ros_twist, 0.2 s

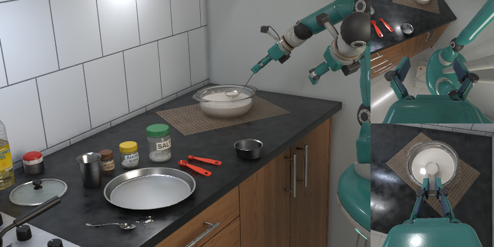R 327 -626 186, 65 -40 -65, -52 -85 0, 13. L 314 65 345, -10 -80 -59, -95 -11 30, 96. Camera 826 1309 707, -10 -93 -34, -99 13 -6

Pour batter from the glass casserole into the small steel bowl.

right_twist: {linear: {x: 0.000, y: 0.000, z: 0.011}, angular: {x: 0.00, y: 0.00, z: 0.00}}
right_gripper: {position: 0.000}
left_twist: {linear: {x: 0.000, y: 0.000, z: 0.000}, angular: {x: 0.00, y: 0.00, z: 0.00}}
left_gripper: {position: 0.096}
